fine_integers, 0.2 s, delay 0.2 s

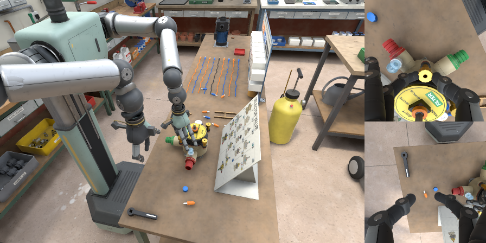R 452 -297 293, 0 0 -100, 0 100 0, 32, tips 0 -26 145, 23 102 129, 0 24 146, -23 102 129. L 523 -58 154, 1 0 -100, -75 67 -1, 19, tips 0 20 144, 23 -86 142, 0 -18 145, -23 -89 140. Base. Camera 723 -735 857, -20 73 -65, 97 23 -5
45194,-29693,29297,-65,31387,27,3227,0,-2601,14460,2303,10223,12912,0,2396,14628,-2303,10235,12912,52333,-5752,15429,-12826,28635,-108,1942,0,1958,14361,2303,-8643,14170,0,-1754,14519,-2303,-8915,13995,0,0,0

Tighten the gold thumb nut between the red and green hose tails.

45195,-29714,29307,-64,31388,28,3247,0,-2532,14498,2303,10230,12903,0,2369,14620,-2303,10226,12903,52237,-5853,15430,-10173,29692,-92,253,0,-877,12987,2303,-8909,13989,0,2283,12114,-2303,-8996,13916,3,10,-4
